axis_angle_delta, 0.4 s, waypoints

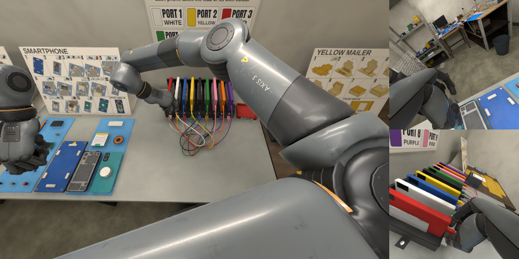R 579 -39 93, 20 -7 -98, -37 -93 -1, 16, tips 17 30 124, 25 63 125, 6 63 125, -13 40 67. L 407 360 176, 2 9 -100, 98 -22 0, 8, tips 18 -29 108, 25 -63 109, 6 -44 75, -13 -40 66. Base. Head -17 56. Camera 118 -21 578, 53 -17 -83, -30 -95 0

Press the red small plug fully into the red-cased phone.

right position: 0.0 0.0 -0.3; gripper: 0.7; thumb: 0.0 0.5 0.0; index: 0.0 -0.5 0.0; middle: 0.0 -0.5 0.0; ring: 0.0 0.0 0.0
left position: 0.0 0.0 0.0; gripper: 0.9; thumb: 0.0 0.1 0.0; index: 0.0 0.1 0.0; middle: 0.0 0.1 0.0; ring: 0.0 0.0 0.0
base: 0.0 0.0 0.0
